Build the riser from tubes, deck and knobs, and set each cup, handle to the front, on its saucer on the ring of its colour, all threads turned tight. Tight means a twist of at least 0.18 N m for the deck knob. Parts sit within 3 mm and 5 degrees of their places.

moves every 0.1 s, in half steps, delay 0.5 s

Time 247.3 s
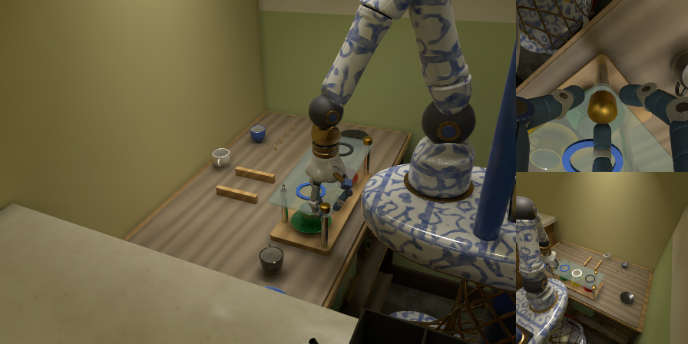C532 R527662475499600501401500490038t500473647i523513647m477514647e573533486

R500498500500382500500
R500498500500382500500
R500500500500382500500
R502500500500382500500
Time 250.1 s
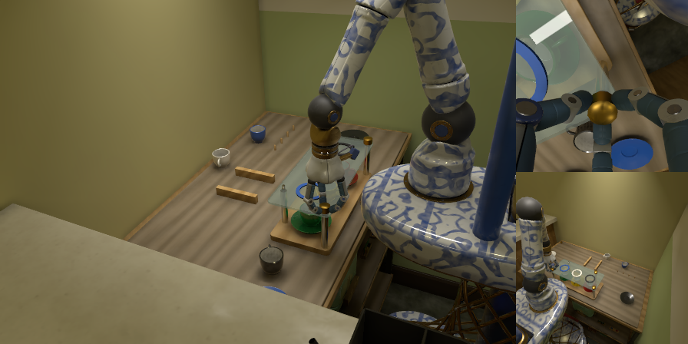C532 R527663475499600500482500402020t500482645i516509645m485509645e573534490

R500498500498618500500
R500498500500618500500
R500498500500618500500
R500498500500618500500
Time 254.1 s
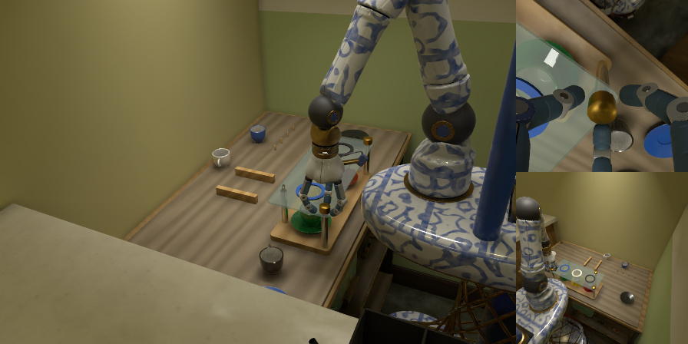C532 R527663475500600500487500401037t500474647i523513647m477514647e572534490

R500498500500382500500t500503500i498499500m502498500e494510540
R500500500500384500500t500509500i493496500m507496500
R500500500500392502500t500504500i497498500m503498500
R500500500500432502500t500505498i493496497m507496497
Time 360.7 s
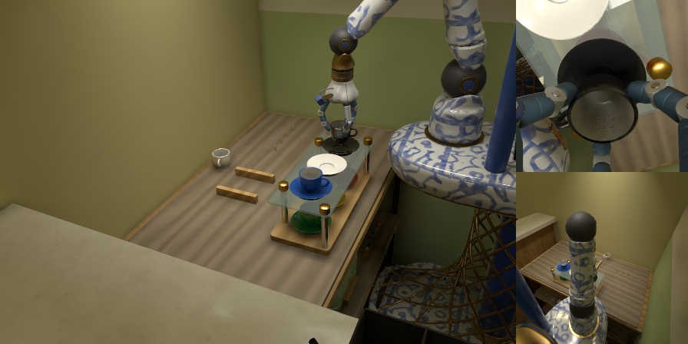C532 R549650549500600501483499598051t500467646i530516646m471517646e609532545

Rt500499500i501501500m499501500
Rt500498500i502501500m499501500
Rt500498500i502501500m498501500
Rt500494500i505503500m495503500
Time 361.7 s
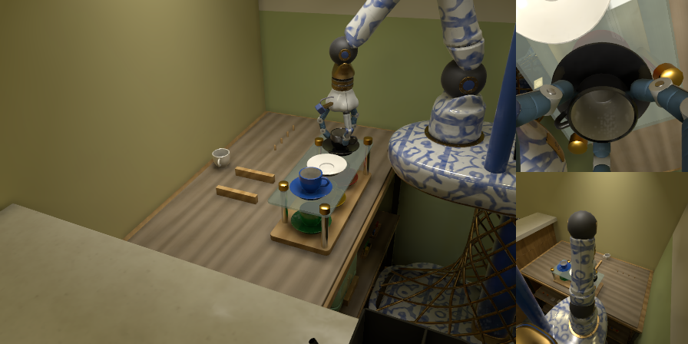C532 R549654549500600501483499598064t500460646i535520646m465520646e605533545

hold
R500480500
R498460500t500497500i502501500m497502500
R488456506500498500500
R474464516500496500500
R450482530500490502500
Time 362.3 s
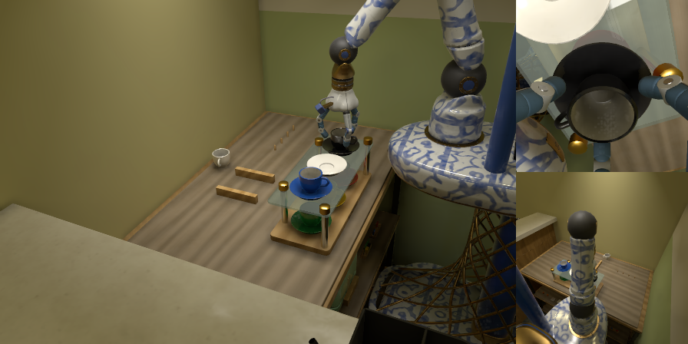C532 R549654549500600501483499598073t500455646i539522646m462522646e605533545

R430500540502484506500
R416514543504478508500
R410522543504476508500
R410528545504474508500
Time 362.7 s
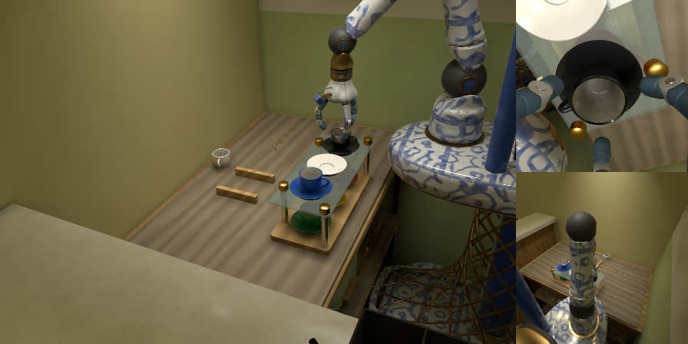C532 R546646551500600501481499598078t500453646i540523646m459524646e609532545

R408532543504474510500
R408534543506474510500
R410534541506474510500
R410534541506476510500
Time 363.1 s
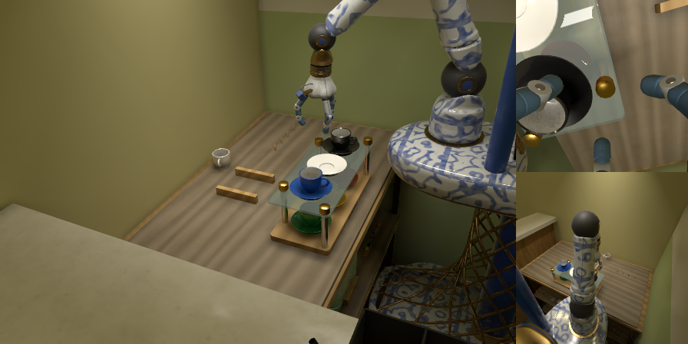C532 R529648560496600502467497594078t500453646i541523646m459524646e596537549

R410534541506476510500
R408536539506474510500
R408536539506474510500
R410536539508476510500
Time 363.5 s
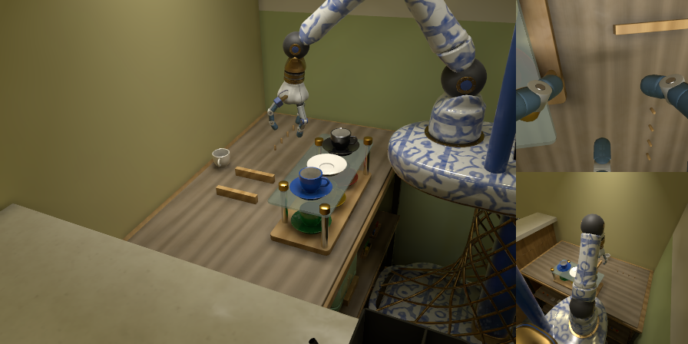C532 R509655570490599504449491586079t500453646i541523646m459524646e581546554

R410538539508476510500
R408540535508474508500
R408540535508474508500
R412540535508478510500
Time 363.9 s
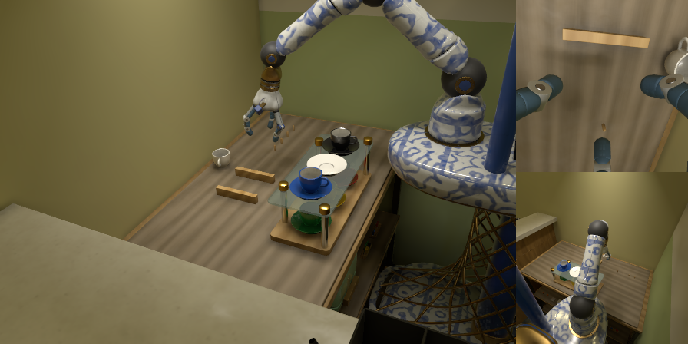C532 R489663579484598505435485574079t500453646i541523646m459524646e568559561

R420540531508482508500
R438536524506488506500
R460530516
R480516508
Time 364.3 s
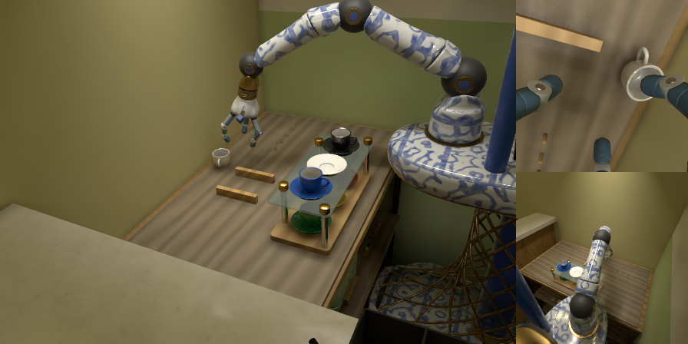C532 R469671587478597507423478560079t500453646i541523646m459524646e556579566

hold
hold
hold
R500514500
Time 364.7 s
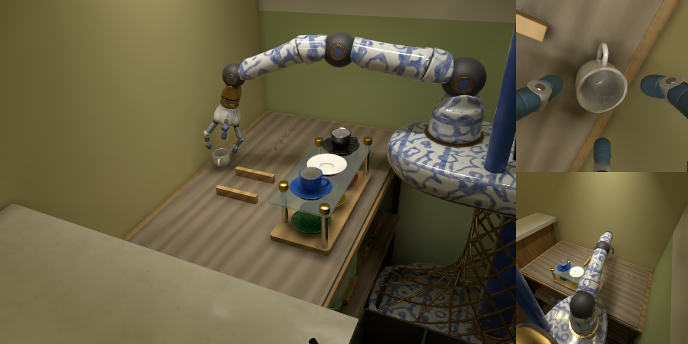C532 R456678593475596508419474552079t500453646i541523646m459524646e549601567

R500528500
R500536500
R500538500t500503501i498499501m502498501
R500534498t500508501i493496501m507496501
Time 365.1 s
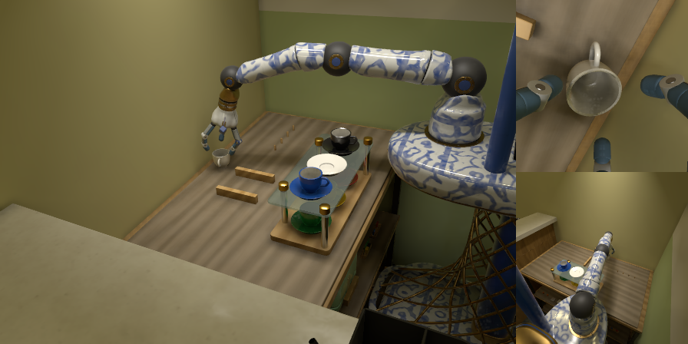C532 R455679593474596509419473552079t500453646i541523646m459524646e549603567

R500522500t500512500i490494500m510494500
R500512500t500512500i490494500m511494500
hold
Rt500504499i495497499m505497499
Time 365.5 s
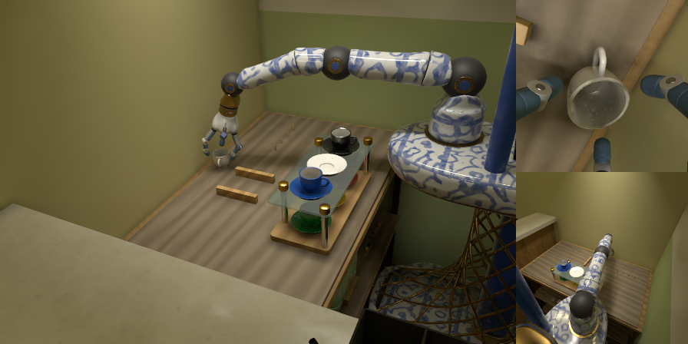C532 R455686593474596509419473552078t500453646i541523646m459524646e548608567

Rt500507498i490494497m509494497
Rt500512496i484491494m516491494
hold
R502496500t500512496
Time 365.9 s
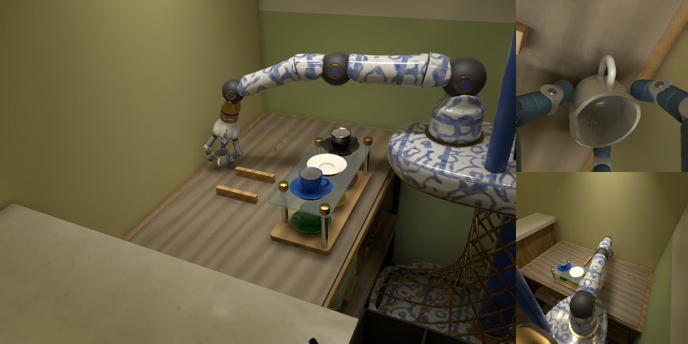C532 R455690593474596509419473552055t500465647i531518647m469518647e548611567

R502480500
R506460496500498500500
R524448484500492500500
R546442472500484498500
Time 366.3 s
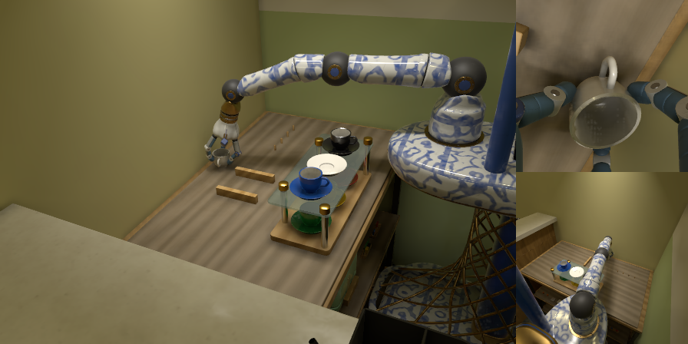C532 R455690593474596509419473552052t500466646i529517646m470517646e548611567

R564444460500476496500
R572448453500470494500e548390510
R576454447500466494500e554402510
R578456447498464496500e552414504
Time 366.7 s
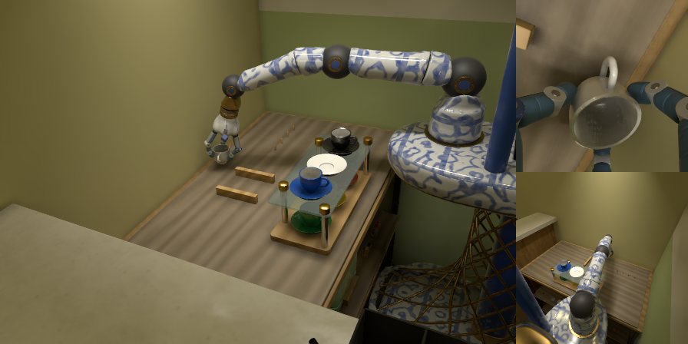C532 R457683591473596508418473550051t500466646i529517646m470517646e550599567

R576458445498466496500e552424500
R576460443498466494500
R576464443498464496500
R576464441498464496500
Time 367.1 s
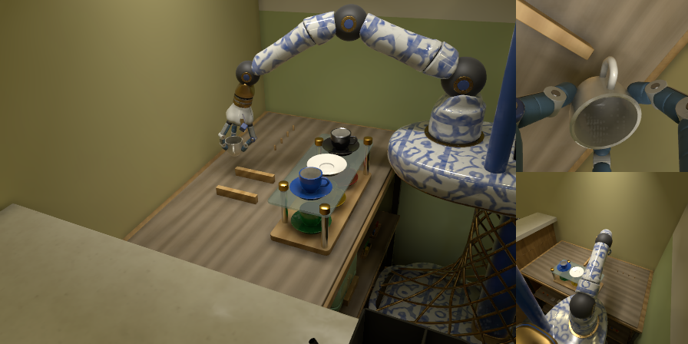C532 R472672581474597504408475531051t500466646i529517646m470517646e560574569

R574464439498464496500
R574466439498464498500
R574468437498464498500
R572468435498466498500
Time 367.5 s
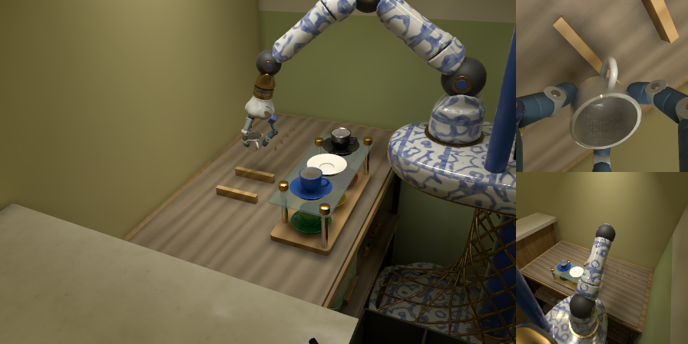C532 R489664569476597497403476506051t500466646i529517646m470517646e571558568

R570468434496466500500
R570468432496464500500
R570470432496464500500
R567472428496466502500
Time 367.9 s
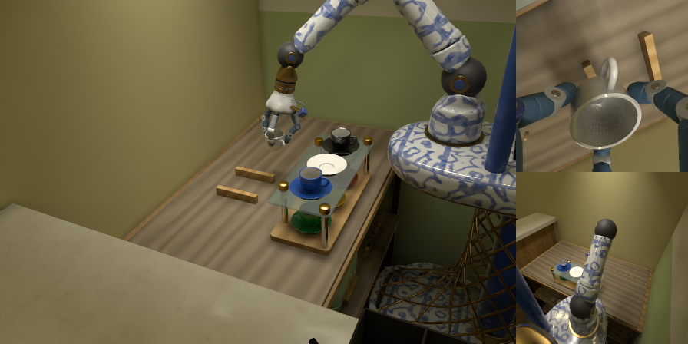C532 R505656555479597490405477480051t500466646i529517646m470517646e584547566

R563476428496468502500
R558480430496472502500i487491495
R542492444498482500500
R526502462498492500500
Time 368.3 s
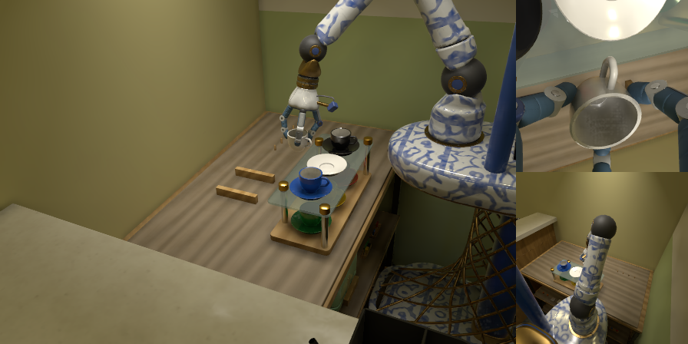C532 R521650540481597484413476457051t500466646i529517646m470517646e596539562

R512502480
hold
hold
hold
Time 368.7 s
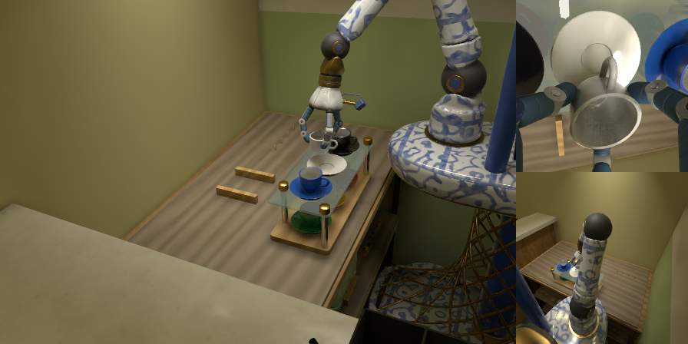C532 R533646526483596480423474441051t500466646i529517646m471517646e605535556

hold
hold
R500512500500500498500
R500526500502498496500
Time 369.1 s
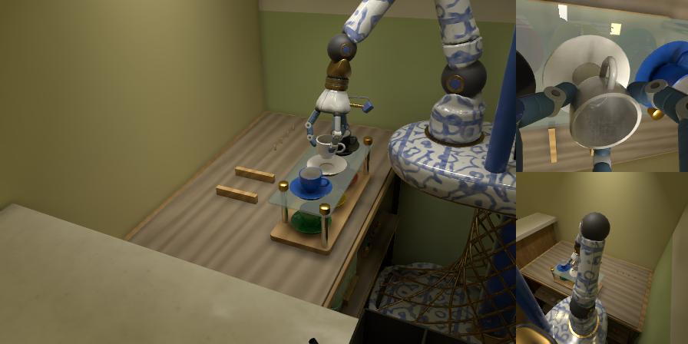C532 R535647524483596478424473441051t500466646i529516646m471517646e605534555

R498534500
R500534500504498498500
R502526498
R500518498t500509498i490494497m511493497
Rt500503499i496498499m504498499
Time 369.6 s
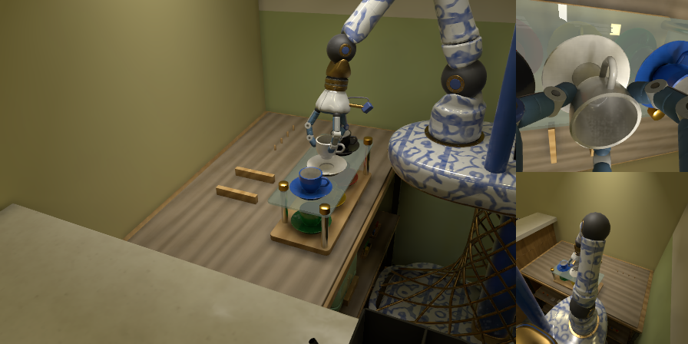C532 R535649524484596478424474441051t500466646i529516646m471517646e602535556

Rt500499500i501500500m499500500
Rt500499500i501501500m499501500
R500500500t500498500i501501500m499501500
Rt500498500i502501500m498501500
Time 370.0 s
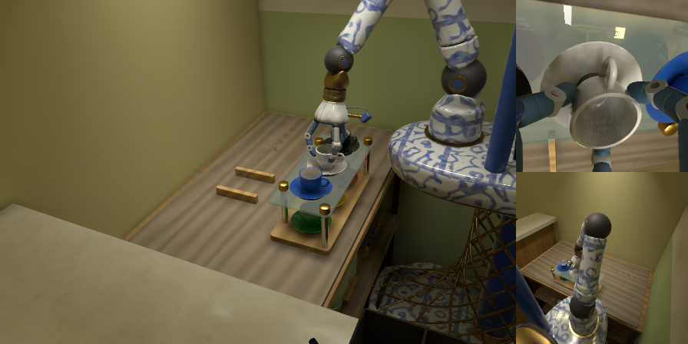C532 R535655524486597480424477439051t500466646i529516646m471517646e597538557

Rt500494500i505503500m495503500
Rt500492500i507504500m493504500
hold
hold
Rt500498500
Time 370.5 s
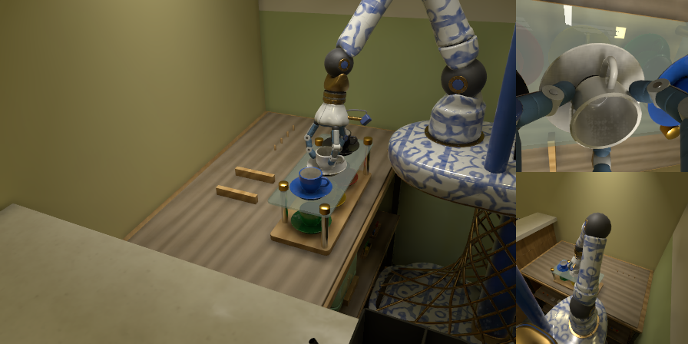C532 R535656524486597480424476439057t500464646i531518646m468518646e597538557

hold
hold
hold
R500482500
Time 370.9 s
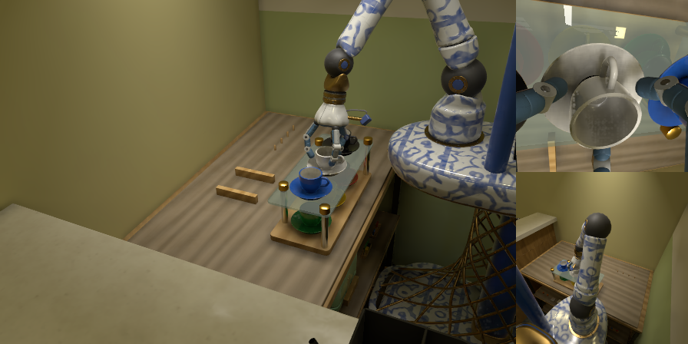C532 R535656524486597480424476439072t500456646i538522646m462522646e597538557

R502460500t500497500i503502500m497502500
R510440494508500494500t500492500i508505500m492505500
R518428488518500488500
R526426482522500484500m495503500
R532432480524500482500
R530450482518500486500
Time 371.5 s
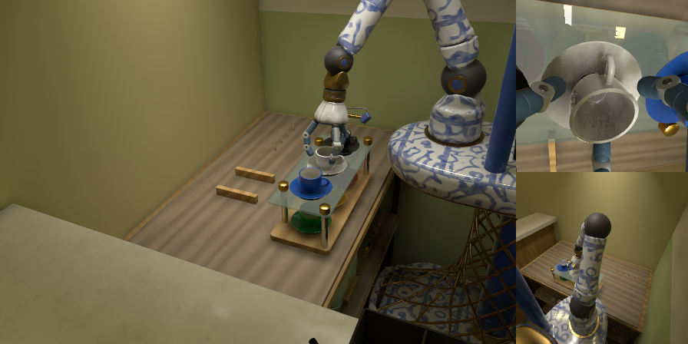C532 R535652524486597480424476439073t500455646i539522646m461522646e600536556

R522468486512500492500
R512484494
R504494498
hold
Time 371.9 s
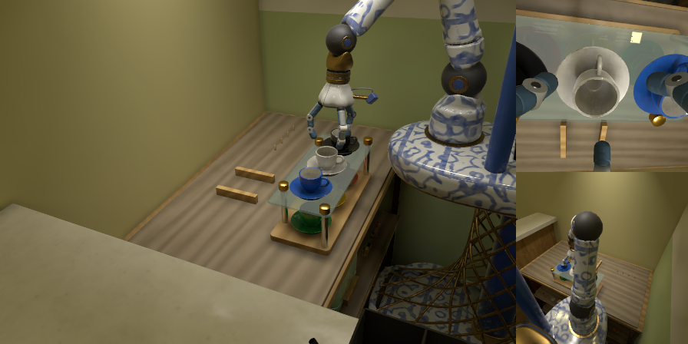C532 R541637521496600495422494437089t500448646i546526646m455526646e609532547

hold
hold
hold
hold
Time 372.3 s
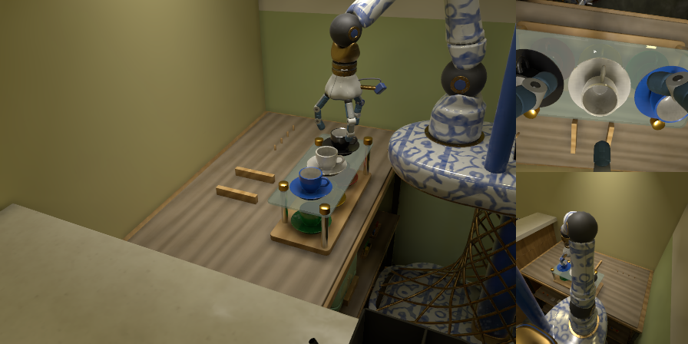C532 R544632519499600500422499437089t500447646i546526646m455526646e612532545

hold
hold
hold
hold
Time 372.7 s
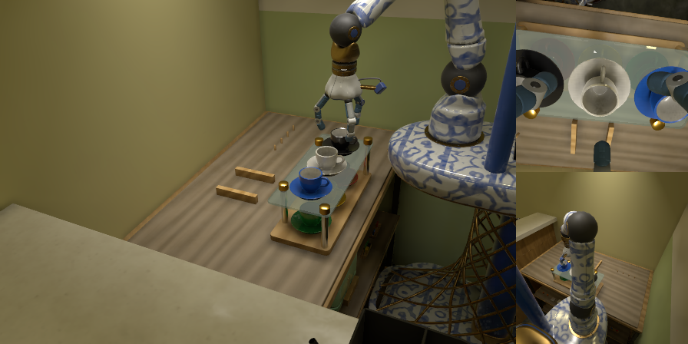C532 R544632519499600500422499437089t500447646i546526646m455526646e611532545

hold
hold
hold
hold
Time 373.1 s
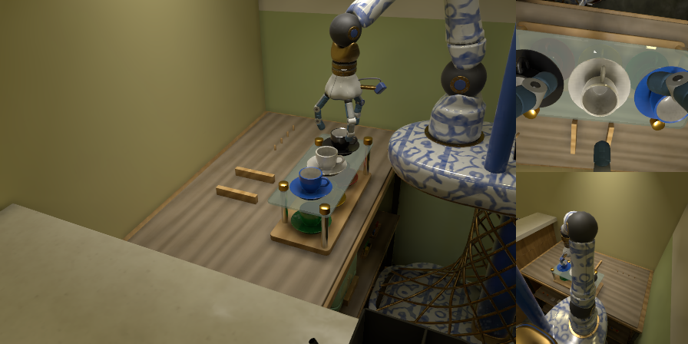C532 R544632519499600500422499437089t500447646i546526646m455526646e611532545

done
